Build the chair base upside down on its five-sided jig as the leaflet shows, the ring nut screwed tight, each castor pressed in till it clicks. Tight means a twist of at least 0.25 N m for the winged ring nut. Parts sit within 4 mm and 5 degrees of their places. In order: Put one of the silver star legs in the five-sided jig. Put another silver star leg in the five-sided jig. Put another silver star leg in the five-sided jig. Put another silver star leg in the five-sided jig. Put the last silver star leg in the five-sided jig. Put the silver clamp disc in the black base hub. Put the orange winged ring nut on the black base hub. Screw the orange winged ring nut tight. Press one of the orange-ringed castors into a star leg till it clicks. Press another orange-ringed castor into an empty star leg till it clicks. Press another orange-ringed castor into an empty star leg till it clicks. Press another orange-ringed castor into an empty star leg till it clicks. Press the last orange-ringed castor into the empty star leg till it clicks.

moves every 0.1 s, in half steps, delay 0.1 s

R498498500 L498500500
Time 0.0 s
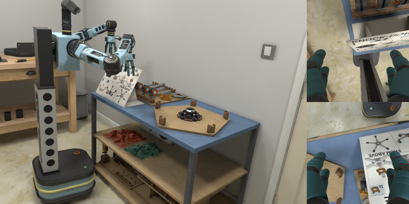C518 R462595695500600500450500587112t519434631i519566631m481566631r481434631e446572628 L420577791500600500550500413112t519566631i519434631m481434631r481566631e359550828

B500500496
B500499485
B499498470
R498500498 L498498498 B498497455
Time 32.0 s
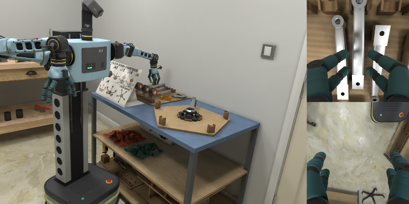C518 R406590522500600500557500582112t519434631i519566631m481566631r481434631e333547541 L514639816511599512563502422032t519525631i519476631m481476631r481524631e457565756

L498554499
L498546499
L498536499
L500524500
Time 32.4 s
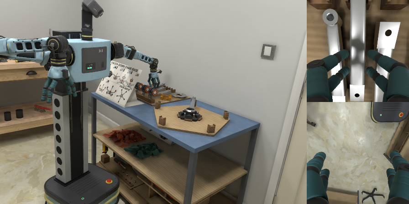C518 R406590522500600500557500582112t519434631i519566631m481566631r481434631e333547541 L514648816511599512563502422032t519525631i519476631m481476631r481524631e460570755

L500516500
hold
hold
L498502499
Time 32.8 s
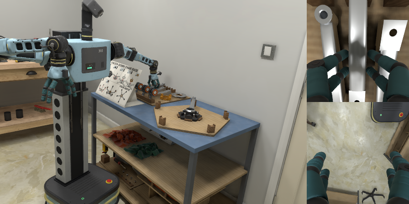C518 R406590522500600500557500582112t519434631i519566631m481566631r481434631e333547541 L514651816511599512563503422032t519525631i519476631m481476631r481524631e462572754

Lm500498501
Lt500495500i500505500r500496500
Lm500499500
Lm500499500r500496500
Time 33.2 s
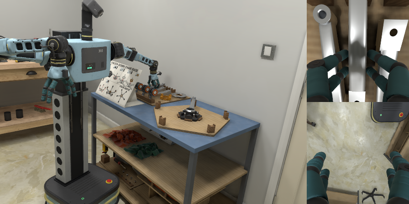C518 R406590522500600500557500582112t519434631i519566631m481566631r481434631e333547541 L514651816511599512563503422029t519523631i519477631m481476631r481523631e462572754

Lt500499500i500502500m500501500r500499500
Lt500492497i500514495m500514496r500487496
Lt500484494i500526489m500526490r500475490
Lt500478491i500534483m500533485r500467484
Lt500479491i500532484
L500498500
L500494500
L498486499
L498476499
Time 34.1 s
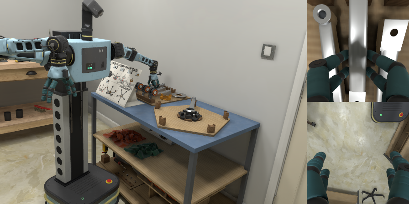C518 R406590522500600500557500582112t519434631i519566631m481566631r481434631e333547541 L514651816511599512563502422024t519520630i519480631m481479630r481521631e462572754

L499462498e475482505
L499446498
L499432498
L498428499
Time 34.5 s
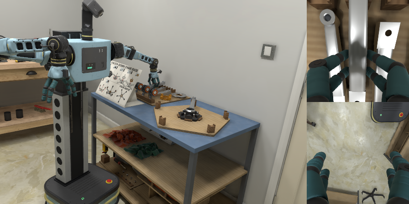C518 R406590522500600500557500582112t519434631i519566631m481566631r481434631e333547541 L514645816511599512563502422024t519520630i519480631m481479630r481521631e459569755

L498434499
L498448499
L499464498
hold
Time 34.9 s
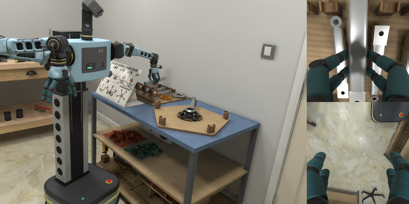C518 R406590522500600500557500582112t519434631i519566631m481566631r481434631e333547541 L514636816511599512563502422024t519520630i519480631m481479630r481521631e456564756

L499490498
hold
hold
B504499500
B516496499
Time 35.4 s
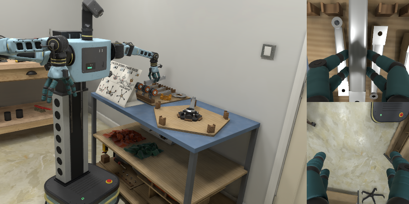C518 R406590522500600500557500582112t519434631i519566631m481566631r481434631e333547541 L514634816511599512563502422024t519520630i519480631m481479630r481521631e456563757

B531493498
B540491498
B539491498
L501496496 B528493498
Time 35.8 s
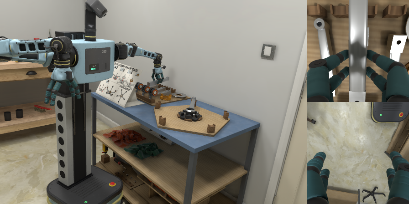C518 R414590513500600500557500582112t519434631i519566631m481566631r481434631e340547533 L524634806511599512562502422023t519520630i519480631m481479630r481521631e463563748

hold
hold
hold
hold
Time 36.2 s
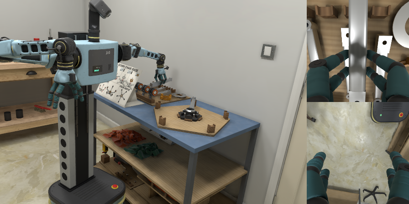C518 R416589509500600500558500582112t519434631i519566631m481566631r481434631e344546528 L527634802511599512562502422023t519520630i519480631m481479630r481521631e468563743

hold
hold
hold
hold
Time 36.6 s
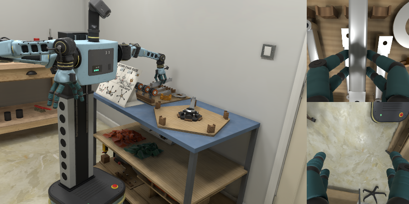C518 R417590509500600500558500582112t519434631i519566631m481566631r481434631e344547528 L528634802511599512562503422023t519520630i519480631m481479630r481521631e468563743

hold
hold
hold
L502492486500504500500
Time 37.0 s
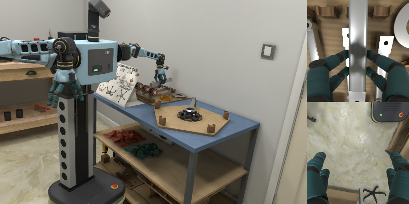C518 R417590509500600500558500582112t519434631i519566631m481566631r481434631e344547528 L527635802511599512562502422023t519520630i519480631m481479630r481521631e468563743

L507488471500508500500
L517480442500518500500
L527470414500526500500
L537460380500536500500
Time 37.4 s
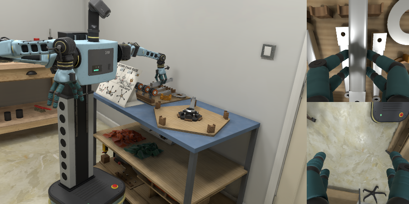C518 R417590509500600500558500582112t519434631i519566631m481566631r481434631e344547528 L529633797511599511558503418023t519520630i519480631m481479630r481521631e466562743

L547454355498544499500e462472503
L551450340498548499500
L553448334498550499500
L553448332498552499500
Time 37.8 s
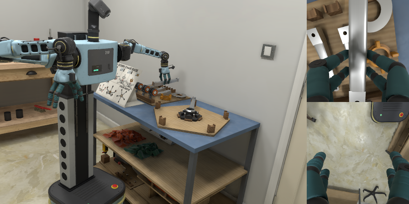C518 R417590509500600500558500582112t519434631i519566631m481566631r481434631e344547528 L537627775514599509538503407023t519520630i519480631m481479630r481521631e460556744

L554452330498552501500e515488498
L555460328498552501500e534498497
L555470328498554501500
L557484327498554499500
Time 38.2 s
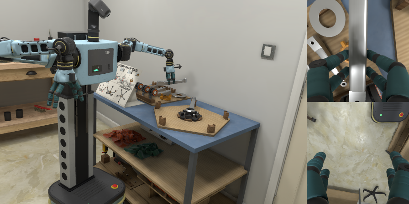C518 R417590509500600500558500582112t519434631i519566631m481566631r481434631e344547528 L546620749515599504510503401023t519520630i519480631m481479630r481521631e461554744

L557496327498554499500
L558506325498554501500
L556512325498554501500e599520475
L555514326498554501500
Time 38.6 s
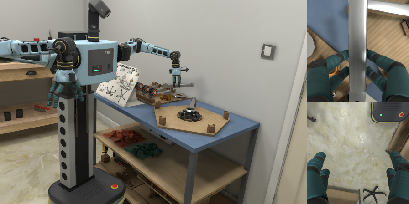C518 R417590509500600500558500582112t519434631i519566631m481566631r481434631e344547528 L555619721515599500481503402023t519520630i519480631m481479630r481521631e472554742

L555516326498554499500
L555514326498554499500
L555514326498554499500
L555514326498552499500
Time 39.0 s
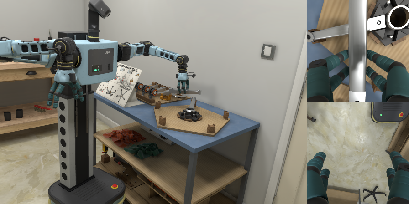C518 R417590509500600500558500582112t519434631i519566631m481566631r481434631e344547528 L565623694513599495453502412023t519520630i519480631m481479630r481521631e489557736

L557514327498552499500
L557514327499552498500
L557514327499554498500
L554514330499552498500
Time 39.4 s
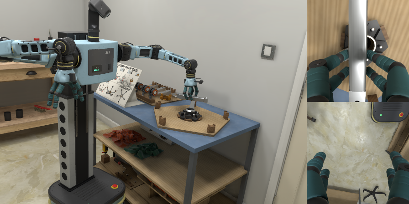C518 R417590509500600500558500582112t519434631i519566631m481566631r481434631e344547528 L574626666511599491430501429023t519520630i519480631m481479630r481521631e507561722

L552514338499550498500
L545514353499544498500e561512364
L540514372499540498500e544512371
L531520401499530498500
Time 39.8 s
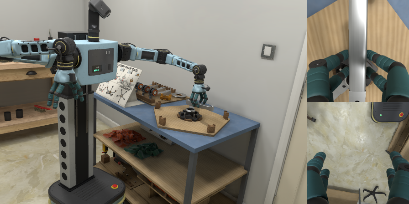C518 R417590509500600500558500582112t519434631i519566631m481566631r481434631e344547528 L583629641507599488413500450023t519520630i519480631m481479630r481521631e520565701

L523526430499522498500
L514536458499514498500
L508538479
L504534493
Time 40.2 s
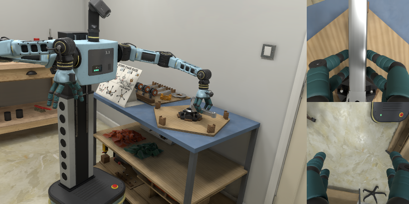C518 R417590509500600500558500582112t519434631i519566631m481566631r481434631e344546528 L587634629506599487408500462023t519520630i519480631m481479630r481521631e524567685

L500526500
Lt500481492r500468483
hold
hold
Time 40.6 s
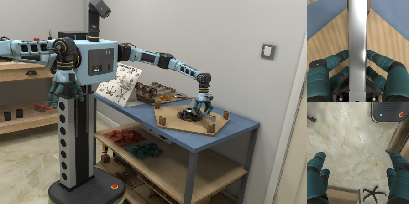C518 R417590509500600500558500582112t519434631i519566631m481566631r481434631e344546528 L587638629506599486407501462023t519520630i519480631m481479630r481521631e524569683

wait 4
L497496503
hold
hold
hold
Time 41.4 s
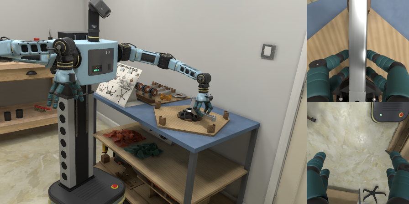C518 R417590509500600500558500582112t519434631i519566631m481566631r481434631e344546528 L587638629506599486407501462023t519520630i519480631m481479630r481520630e524569684

L497498503
L496498505
L495500509
L493502510
L493508510
L493514508
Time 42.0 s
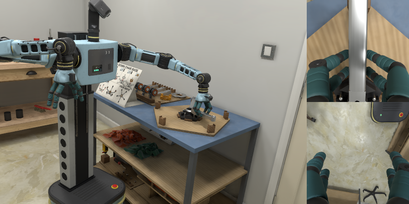C518 R417590509500600500558500582112t519434631i519566631m481566631r481434631e344546528 L587639630507599486407501462023t519520630i519480631m481479630r481520630e524569685

L496522505
L497528503
L498532501
L497532503
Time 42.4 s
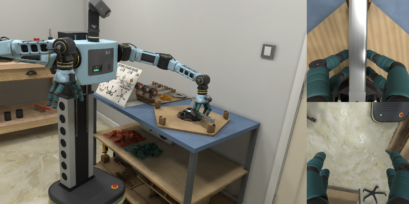C518 R417590509500600500558500582112t519434631i519566631m481566631r481434631e344546528 L586642631506599486407501462023t519520630i519480631m481479630r481520630e524571685

L499524502
L498516501
hold
hold
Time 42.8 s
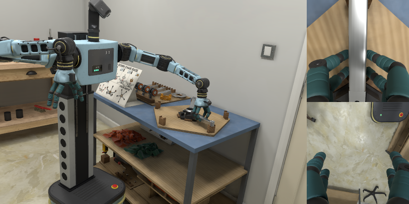C518 R417590509500600500558500582112t519434631i519566631m481566631r481434631e344546528 L586647631506599486407501462023t519520630i519480631m481479630r481520630e524573684

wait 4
L498502501t500490497i500517494m500516495r500483494
Lt500501500i500501500m500499500r500499500
Lt500502500i500498500m500498500r500502500
Lt500504500i500496500m500496500r500504500
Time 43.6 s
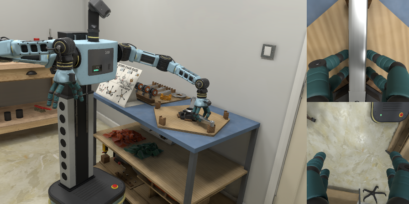C518 R417590509500600500558500582112t519434631i519566631m481566631r481434631e344546528 L586647631507599486407501462026t519521630i519478631m481477631r481521631e524573684

L499500502
hold
Lt500502500i500498500r500502500
hold
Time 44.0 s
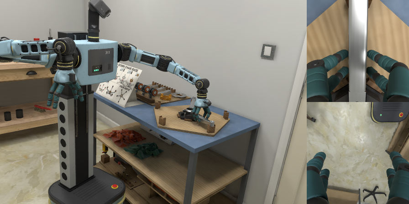C518 R417590509500600500558500582112t519434631i519566631m481566631r481434631e344546528 L586648631506599487407501462033t519524630i519475631m481474631r481525631e524573683

L498494501t500506500i500494500m500495500r500506500
L498488501t500506501
L497474503
L496458505500496500500
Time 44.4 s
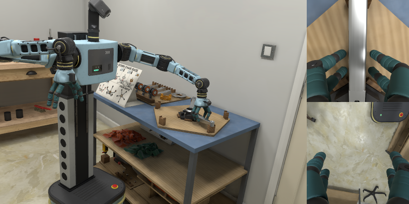C518 R417590509500600500558500582112t519434631i519566631m481566631r481434631e344546528 L586647631506599486407501462043t519530631i519471631m481471631r481529631e524573684

L493446517500486500500
L488440534500470500500
L478446560502446501500
L468460587501420502500
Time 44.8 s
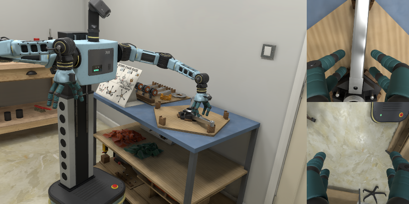C518 R417590508500600500558500582112t519434631i519566631m481566631r481434631e344546528 L585638634508599487411501454045t519531631i519469631m481469631r481530631e523569688

L460474607501400502500
L454486622501386504500
L452492630501378504500
L450496635500374506500
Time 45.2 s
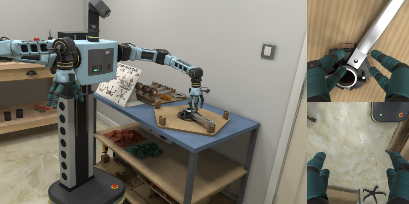C518 R417590509500600500558500582112t519434631i519566631m481566631r481434631e344546528 L579634650513599493447501415045t519531631i519469631m481469631r481531631e519566704

L450496635500372506500
L452498636500372506500
L452498636500372506500t500497500i500504500m500503500r500497500
L452498636500372506500t500492498i500512498m500511498r500489498
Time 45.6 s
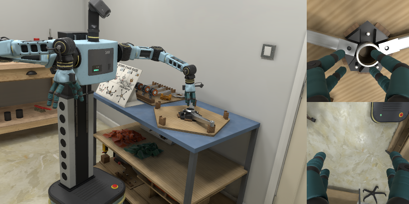C518 R417590509500600500558500582112t519434631i519566631m481566631r481434631e344547528 L572634671512599502514500401045t519531631i519469631m481469631r481530631e510563719

L450498635498370506500t500496499i500506499m500505499r500495499
L450498635498370506500t500501500i500498500m500499500r500501500
Re502500499 L452498636497372503500m500495501r500505501e433484551
L452498636497372503500i500495501e432486547
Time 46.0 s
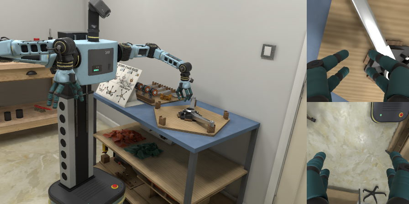C518 R417590509500600500558500582112t519434631i519566631m481566631r481434631e344547528 L564633693506600507575500434036t519527631i519475630m481474630r481526630e500559729

L452498636497372503500m500498501r500502501e433490543
L450500635497372503500
L450500635498374501500
L452498636498374499500
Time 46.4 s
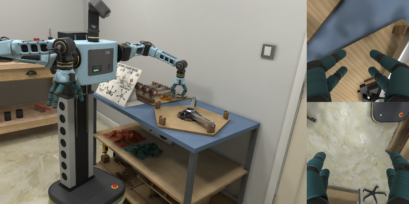C518 R417590509500600500558500582112t519434631i519566631m481566631r481434631e344546528 L556633714500600507600500499041t519529631i519471631m481471631r481529631e489557736

L452498636496374499500e441488524
L452496636496372499500e442490520
L452496636497374497500e447496518
L450498635499374498500e454494514
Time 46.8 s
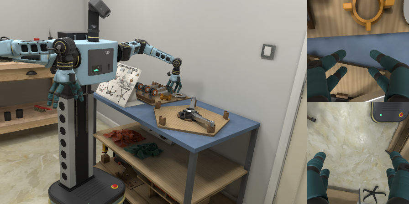C518 R417590509500600500558500582112t519434631i519566631m481566631r481434631e344546528 L548633736497600503577501564041t519529631i519471631m481471631r481529631e479555740

L450498635499374498500e459498511
L450498635499374498500e464500508
L451496632501376496500
L452498628501380496500
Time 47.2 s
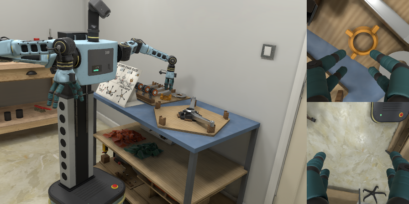C518 R417590509500600500558500582112t519434631i519566631m481566631r481434631e344546528 L541633757497600499517501598041t519529631i519471631m481471631r481529631e472554742

L455498618503388497500
L461500605502400499500
L469506585502418499500e504512499
L477512564502440499500
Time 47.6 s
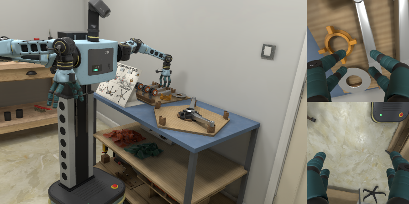C518 R417590509500600500558500582112t519434631i519566631m481566631r481434631e344546528 L534633776499600499458501591041t519529631i519471631m481471631r481529631e470554743

L484516541502460499500
L491514524502478499500
L495512511
hold
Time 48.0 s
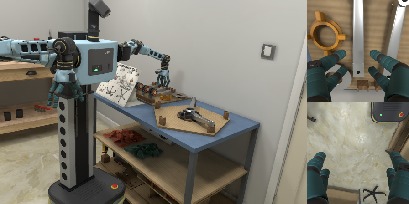C518 R417590509500600500558500582112t519434631i519566631m481566631r481434631e344546528 L531635783500600499438501579041t519529631i519471631m481471631r481529631e471557742

hold
L500500500500500500500
hold
hold
hold
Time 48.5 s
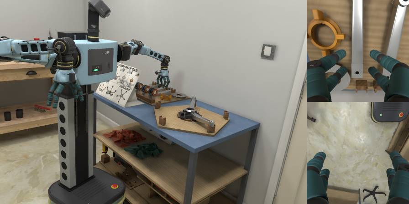C518 R417590509500600500558500582112t519434631i519566631m481566631r481434631e344546528 L531636783500600500438500578041t519529631i519471631m481471631r481529631e471557742

L499498498
hold
L499500498
L498504499
L498514499
L499526498
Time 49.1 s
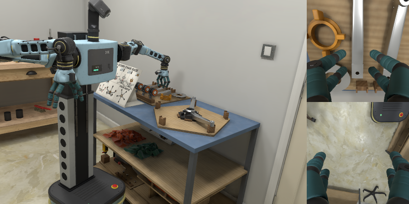C518 R417590509500600500558500582112t519434631i519566631m481566631r481434631e344546528 L531636783500600500438500578041t519529631i519471631m481471631r481529631e471557742

L499540498
L499550498
L498556499
L501556498
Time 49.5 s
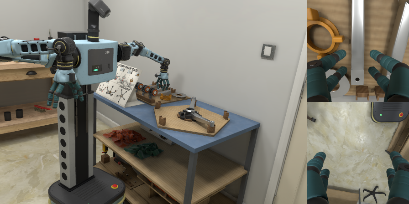C518 R417590509500600500558500582112t519434631i519566631m481566631r481434631e344546528 L531643783500600499438500578041t519529631i519471631m481471631r481529631e473559742

L500552500
L498542499
L498532501
L498520499
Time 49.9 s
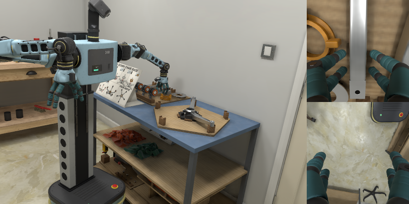C518 R417590509500600500558500582112t519434631i519566631m481566631r481434631e344546528 L531651783500600499438500578041t519529631i519471631m481471631r481529631e476563741

L500512500
hold
hold
hold
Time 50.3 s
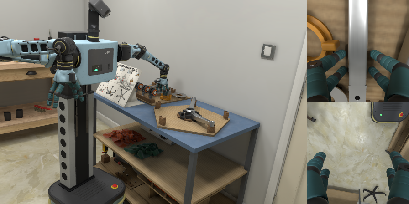C518 R417590509500600500558500582112t519434631i519566631m481566631r481434631e344546528 L531654783500600500438500578041t519529631i519471631m481471631r481529631e478564740

hold
Lt500488500i500512500m500512500r500488500
hold
Lt500489500i500511500m500511500r500489500
Lt500496498i500508497m500509497r500491497
Lt500487494i500521491m500522491r500479491
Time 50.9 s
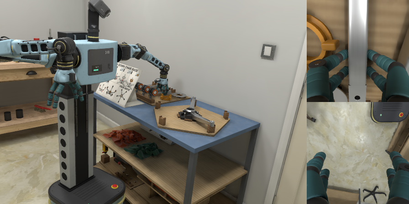C518 R417590509500600500558500582112t519434631i519566631m481566631r481434631e344546528 L531653783500600500438500578027t519521632i519478632m481477632r481522632e478564740

Lt500480490i500532483m500533483r500468483
L498496499
L498492499i500530485
L498482499
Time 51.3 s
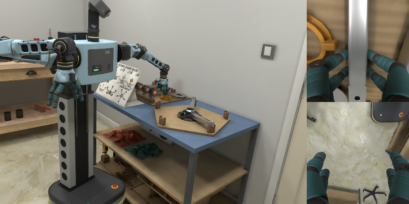C518 R417590509500600500558500582112t519434631i519566631m481566631r481434631e344546528 L531654783500600500438500578024t519520630i519479631m481479631r481521631e478564740

L498470499e486488504
L497452497e479480508
Re501506498 L499432498e472474511
Re501508498 L499408498e468466509
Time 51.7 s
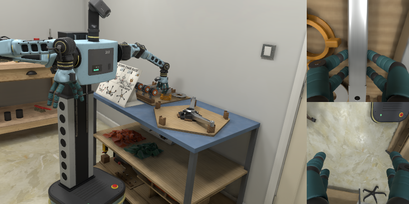C518 R417590509500600500558500582112t519434631i519566631m481566631r481434631e344546528 L531649783500600500438500578024t519520630i519479631m481479631r481521631e476562741

L498392499
L498384499
L498390499
L498406499
